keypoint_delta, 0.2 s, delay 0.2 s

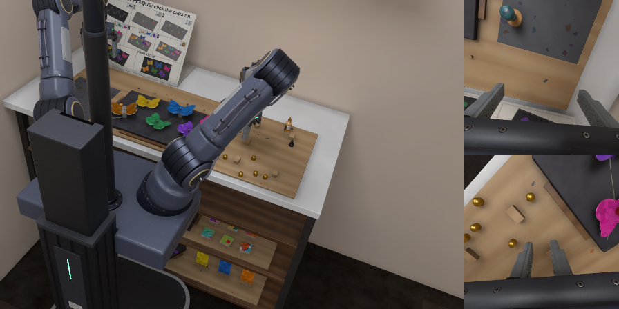R 162 965 1239, 0 100 1, -56 -1 83, 25. L -401 923 1610, 0 100 0, -99 0 17, 108. Base. Camera 1905, 9 65 75, 99 -13 0

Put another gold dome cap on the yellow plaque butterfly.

R548520459503499495498499503 L500500500500500500500500500 B500500500
